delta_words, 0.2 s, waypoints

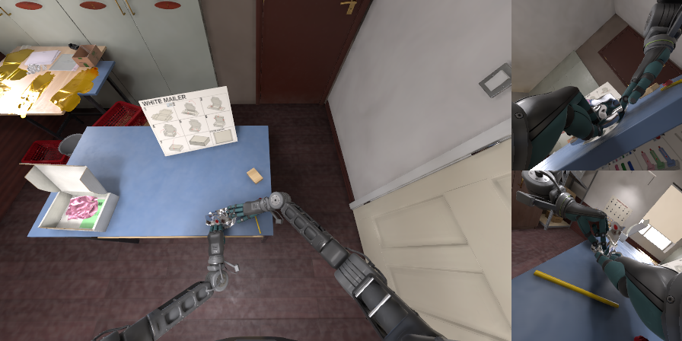R -38 874 179, -21 98 -1, -98 -21 -7, 29, tips 56 104 75, 27 143 97, 4 153 102, -17 145 97. L -164 824 127, -10 58 81, 6 82 -57, 0, tips 13 -41 125, 17 -54 126, 6 -45 65, -10 -42 57. Base. Head 0 64. Camera 1621, 0 90 44, 100 0 0

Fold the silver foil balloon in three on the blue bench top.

R right 4 down 4 near 2 tipright 2 close 14t500500500i500500499m500488511r500500500 L left 1 down 3 tipaway 0t503490497i502512496m500500500r500501501 B500499500
